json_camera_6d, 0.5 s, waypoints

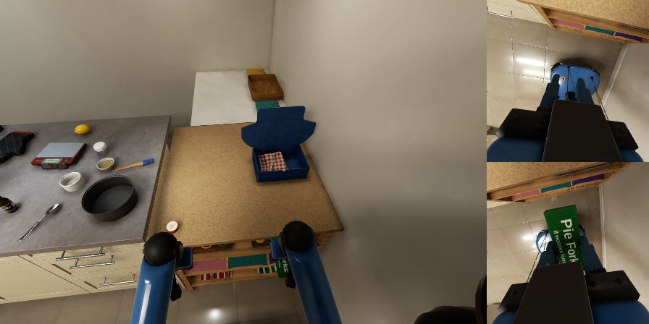R 127 310 705, -2 57 82, 100 -6 7, 44. L -194 330 684, -1 57 82, 100 -7 7, 31. Base. Head -6 46. Camera 954, 0 -70 -72
{"right": {"position": [0.127, 0.310, 0.705], "rotation": [-0.094, -0.816, 0.570, 0.995, -0.065, 0.071], "gripper": 0.044}, "left": {"position": [-0.194, 0.330, 0.684], "rotation": [-0.097, -0.817, 0.568, 0.995, -0.072, 0.067], "gripper": 0.031}, "base": [0.000, 0.000, 0.000], "head": [-0.100, 0.799]}

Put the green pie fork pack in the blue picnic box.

{"right": {"position": [0.126, 0.310, 0.705], "rotation": [-0.094, -0.817, 0.570, 0.995, -0.066, 0.070], "gripper": 0.041}, "left": {"position": [-0.195, 0.330, 0.684], "rotation": [-0.087, -0.818, 0.569, 0.996, -0.063, 0.061], "gripper": 0.031}, "base": [0.002, -0.019, 0.000], "head": [-0.101, 0.799]}
